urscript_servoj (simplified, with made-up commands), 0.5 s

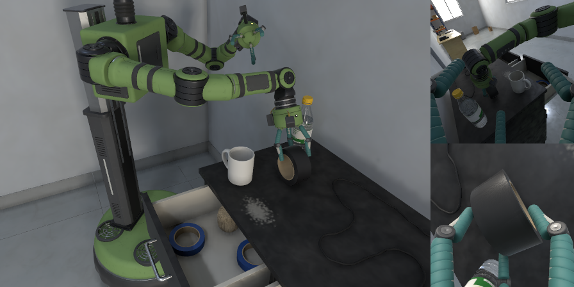R joints 86 8 -91 55 -120 88 95, 656 -124 259, 32 -34 -88, -73 -69 0, 78. L joints 35 45 -9 120 -69 60 -17, 451 94 507, 25 -96 -11, -94 -26 21, 102. Torso joints 674. Camera 668 -919 793, -27 80 -55, 95 32 0
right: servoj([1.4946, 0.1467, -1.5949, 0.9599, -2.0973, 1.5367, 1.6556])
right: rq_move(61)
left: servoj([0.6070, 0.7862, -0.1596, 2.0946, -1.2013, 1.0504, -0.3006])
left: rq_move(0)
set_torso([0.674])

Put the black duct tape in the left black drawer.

right: servoj([1.4977, 0.1577, -1.5935, 0.9733, -2.0955, 1.5405, 1.6561])
right: rq_move(117)
left: servoj([0.6084, 0.7853, -0.1612, 2.0933, -1.2021, 1.0506, -0.3006])
